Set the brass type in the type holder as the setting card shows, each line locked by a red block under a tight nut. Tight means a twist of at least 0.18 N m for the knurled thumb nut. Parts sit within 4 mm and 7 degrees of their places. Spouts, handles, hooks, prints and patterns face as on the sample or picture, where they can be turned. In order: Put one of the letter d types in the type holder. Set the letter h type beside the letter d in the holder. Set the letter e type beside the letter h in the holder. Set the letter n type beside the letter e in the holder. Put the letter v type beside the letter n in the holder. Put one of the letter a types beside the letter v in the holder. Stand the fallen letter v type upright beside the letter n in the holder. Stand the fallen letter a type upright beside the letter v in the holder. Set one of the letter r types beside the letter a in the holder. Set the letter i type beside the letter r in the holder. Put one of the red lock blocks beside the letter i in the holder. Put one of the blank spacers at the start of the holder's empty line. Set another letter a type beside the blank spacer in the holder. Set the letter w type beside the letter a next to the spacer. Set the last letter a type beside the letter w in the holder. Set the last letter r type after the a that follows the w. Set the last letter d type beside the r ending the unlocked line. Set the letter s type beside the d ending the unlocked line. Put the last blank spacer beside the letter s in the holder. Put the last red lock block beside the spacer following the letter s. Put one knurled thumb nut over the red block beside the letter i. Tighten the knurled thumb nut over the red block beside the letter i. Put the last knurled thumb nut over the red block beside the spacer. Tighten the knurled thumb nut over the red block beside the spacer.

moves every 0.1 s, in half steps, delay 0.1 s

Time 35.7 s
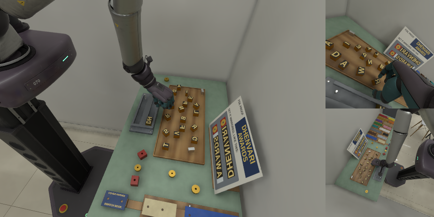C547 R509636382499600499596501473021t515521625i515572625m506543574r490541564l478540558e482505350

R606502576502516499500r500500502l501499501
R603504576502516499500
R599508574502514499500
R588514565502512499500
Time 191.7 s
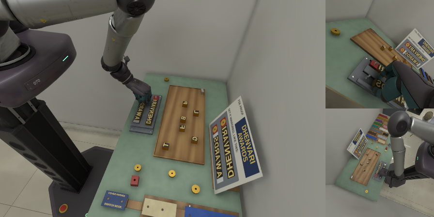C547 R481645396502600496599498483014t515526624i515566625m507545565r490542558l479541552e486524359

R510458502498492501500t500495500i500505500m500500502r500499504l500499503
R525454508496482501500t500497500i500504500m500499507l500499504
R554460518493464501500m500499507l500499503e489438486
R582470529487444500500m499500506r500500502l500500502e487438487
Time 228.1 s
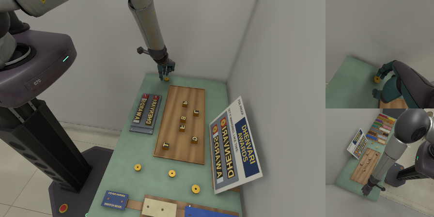C547 R507641443499600499550501587036t515522625i524573626m506573626r490540566l478539560e476510384

R520522525501538494500
R511520514499522496500
hold
hold
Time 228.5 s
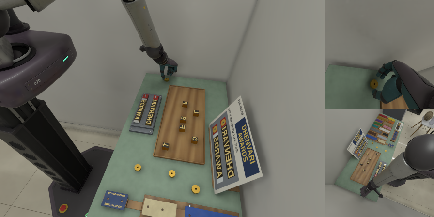C547 R510644447501600500564500577037t515521625i524573625m506573626r490541566l478539560e469512398

hold
R499500498500500500500
hold
hold
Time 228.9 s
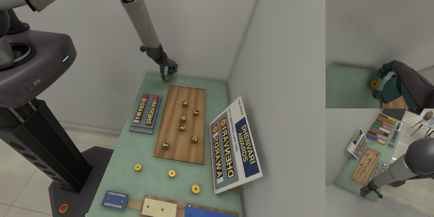C547 R510645447501600499565500576037t515521625i524573625m506573626r490541566l478539560e468512399

R497506500
R497516500501500502500
R498524501
R500526500t500506500i500495500m500494500
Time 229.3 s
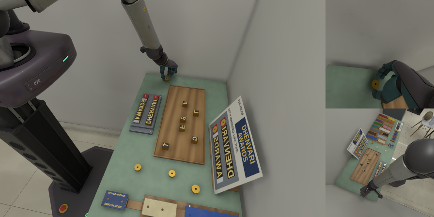C547 R510647447500600500565500576037t515521625i524573625m506573626r490540566l478539560e469514399

R500522500
R497514500t500506500i500495500m500494500
Rt500506500i500495500m500494500
Rt500505500i500495500m500494500
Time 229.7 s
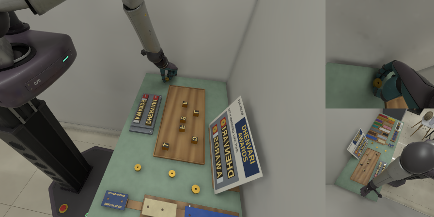C547 R510650447500600500565500576024t515528625i524567626m506566626r490541566l478539560e470517399

Rt500505500i500494500m500494500
Rt500500499i500497500m500499499
Rt500507498i500498499m500497498
Rt501512497i499497499m500496498r500500497l501500497
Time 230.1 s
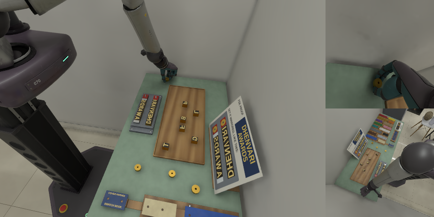C547 R510650447500600500565500576021t515528625i524564626m506564626r490541566l478539560e470517399

R499488498m500495498
R499472498i499496499r500500497
R497452497r500500497l501500498
R494438489r500500497l501500498
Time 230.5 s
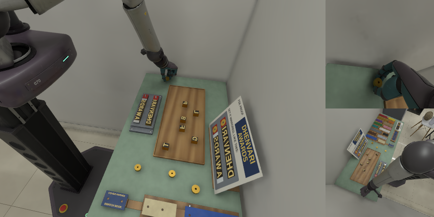C547 R510647447500600500565500576020t515530625i524564626m506564626r490540562l479539557e469515398

R488440469500494500500l500500498
R482448445500490500500r500500497l500500498
R472460415501482502500
R464466392501476502500r500501497l500501498
